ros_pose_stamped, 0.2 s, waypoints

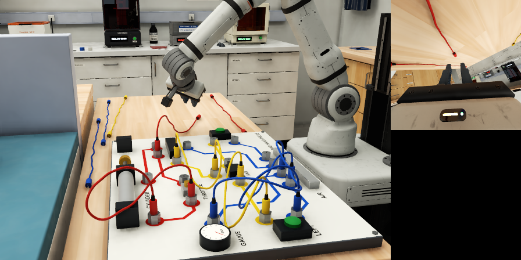R 484 -155 94, -27 -71 -65, 79 -55 27, 22. Base. Camera 701 1074 402, -18 -93 -31, -98 19 0
pose: {position: {x: 0.4836, y: -0.1546, z: 0.0935}, orientation: {x: 0.830, y: 0.369, z: -0.296, w: 0.296}}
gripper: {position: 0.0219}
base: {forward: 0.0000, left: 0.0000, turn_left: 0.000}

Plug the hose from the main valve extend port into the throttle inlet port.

pose: {position: {x: 0.4684, y: -0.1857, z: 0.0816}, orientation: {x: 0.788, y: 0.449, z: -0.333, w: 0.258}}
base: {forward: 0.0001, left: 0.0000, turn_left: 0.000}
